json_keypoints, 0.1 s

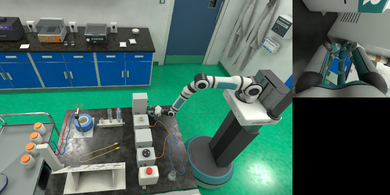R 744 -224 54, 78 -44 -44, -16 -82 55, 9, tips 0 -13 147, 11 -4 146, 8 11 147, -6 9 146, -10 -5 146. Base. Camera 967 848 1330, -12 -70 -71, -99 10 8
{"arm": {"points": [649.8, -170.8, 106.6, 746.0, -212.2, 46.3, 741.5, -236.0, 62.4], "thumb": [0.0, -13.1, 147.4], "index": [11.3, -3.6, 146.4], "middle": [8.2, 10.8, 147.3], "ring": [-5.7, 9.3, 146.0], "little": [-9.9, -5.2, 146.0]}, "base": [0.0, 0.0, 0.000]}

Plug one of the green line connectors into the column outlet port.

{"arm": {"points": [642.7, -172.7, 105.3, 739.8, -208.0, 40.2, 732.7, -244.7, 65.0], "thumb": [0.0, -19.8, 146.6], "index": [19.2, -6.5, 146.5], "middle": [11.8, 15.9, 146.8], "ring": [-14.3, 19.0, 147.0], "little": [-23.0, -6.2, 146.4]}}
